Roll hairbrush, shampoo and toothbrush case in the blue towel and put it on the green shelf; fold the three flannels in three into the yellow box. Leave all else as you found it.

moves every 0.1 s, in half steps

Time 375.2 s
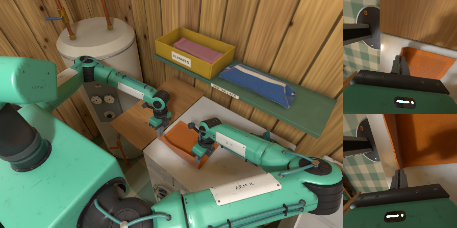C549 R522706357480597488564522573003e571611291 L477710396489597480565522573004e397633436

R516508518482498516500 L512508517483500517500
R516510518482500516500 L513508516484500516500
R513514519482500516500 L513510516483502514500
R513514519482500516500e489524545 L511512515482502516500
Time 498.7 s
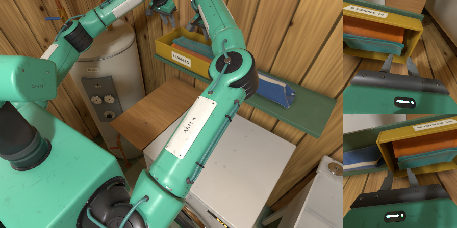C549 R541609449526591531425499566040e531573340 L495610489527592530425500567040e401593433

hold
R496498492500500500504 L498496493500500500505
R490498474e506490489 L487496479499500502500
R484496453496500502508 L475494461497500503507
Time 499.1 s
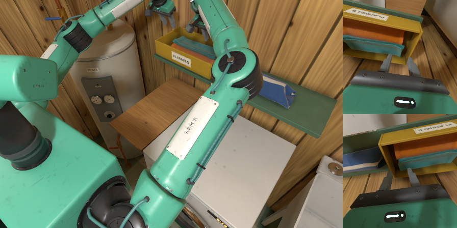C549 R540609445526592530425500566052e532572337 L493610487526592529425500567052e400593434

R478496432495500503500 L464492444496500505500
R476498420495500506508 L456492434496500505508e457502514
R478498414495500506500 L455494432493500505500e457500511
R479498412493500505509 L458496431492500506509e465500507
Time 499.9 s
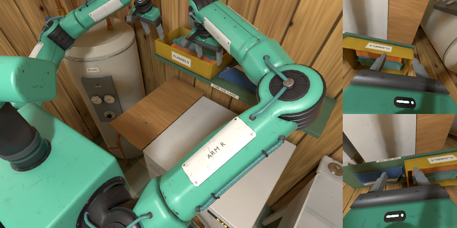C549 R532609410519596522425500566083e548565311 L477609459520596522425500566083e382594438

R498508412493500505500 L470508442495502506500
R500512412496500505506 L471514444493500505506e477498502
R503518414496500505500 L471518447495500503500e473494501
R507522417495500503506 L473520449496500505507
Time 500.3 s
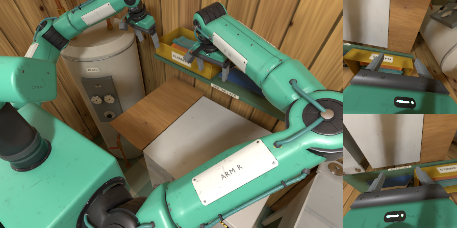C549 R533613391517597519425500566096e556567296 L471612448516597519425500566096e376593438

R508524418495500503500e524516440 L476524451496500505500e483502502
R512526419493500505507e524518437 L480528455495500503506e480492499
R515530419e524526437 L480530458495500503500e482498500
R518532422496500505505e522530435 L482532459495500503506e490510502
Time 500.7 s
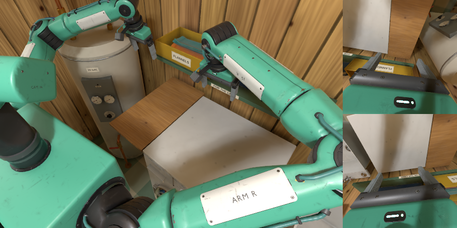C549 R536620374514598516425500566107e561571281 L467619438514598516425500566108e371593438

R521532424496500505500 L484534460
R520532429495500503503 L485534464497500503500
R515526445 L490526474497500503500
R511516465 L493518484497500503500
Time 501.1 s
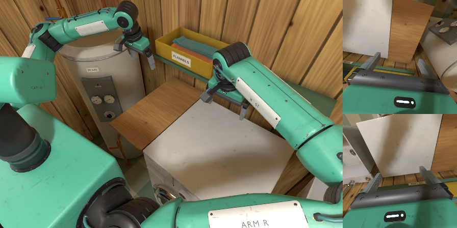C549 R541626360512598514425500566110e565579267 L465626431512598514425500566108e369596439

R506506484499500502500 L495508493
R499500494
hold
R496498499 L497498497
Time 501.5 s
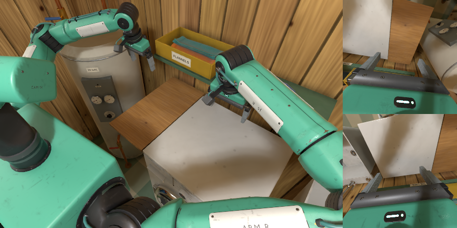C549 R541627359512598513425500566110e566580265 L464626431511598513425500566108e369596439

hold
hold
R497498500 L498498499
R497498503 L499498502
hold
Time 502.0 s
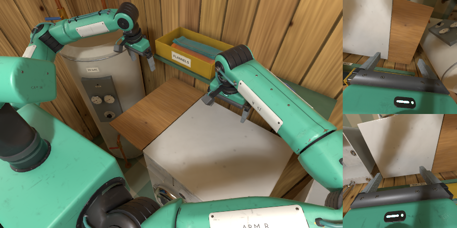C549 R541627360512598513425500566110e566580266 L465626431511598513425500566108e370596439

hold
hold
hold
hold
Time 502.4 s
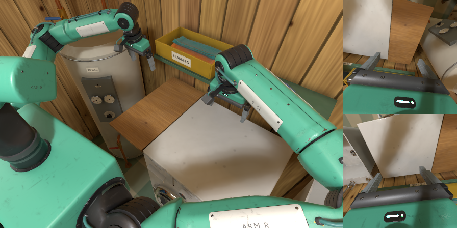C549 R541627360512598513425500566110e566580266 L465626431511598513425500566108e370596439

hold
hold
hold
hold
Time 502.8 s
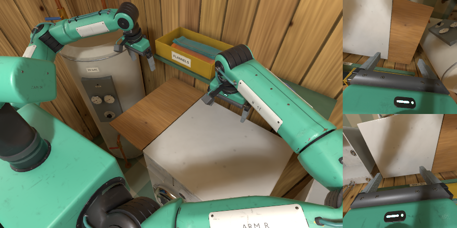C549 R541627360512598513425500566110e566580266 L465626431511598513425500566108e370596439

done
